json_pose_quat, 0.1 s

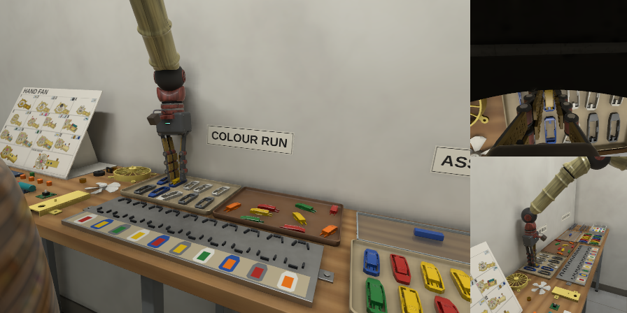R 715 192 35, -1 -9 -100, 2 -100 9, 20. Base. Camera 85 -257 267, 90 38 -22, 40 -92 4
{"arm": {"position": [0.715, 0.192, 0.035], "rotation": [0.047, 0.999, 0.009, -0.004], "gripper": 0.020}, "base": [0.000, 0.000, 0.000]}

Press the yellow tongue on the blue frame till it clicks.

{"arm": {"position": [0.715, 0.191, 0.040], "rotation": [0.045, 0.999, 0.009, -0.003]}}
